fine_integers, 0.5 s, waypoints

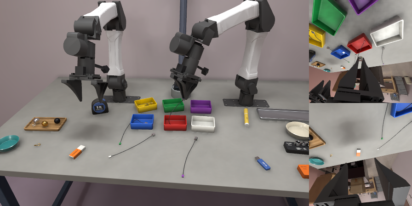R 331 -323 954, 43 -3 -90, 6 100 -1, 75. L 232 20 921, 32 -32 -89, 70 71 -1, 10. Camera 1033 8 1361, -85 -12 -51, -12 99 -3
33137,-32344,95404,785,26960,-308,7500,23213,2001,92127,10199,25011,-2497,976

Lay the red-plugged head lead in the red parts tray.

33140,-32339,95400,769,26977,-299,7500,19963,2242,86897,12008,24747,-2452,0
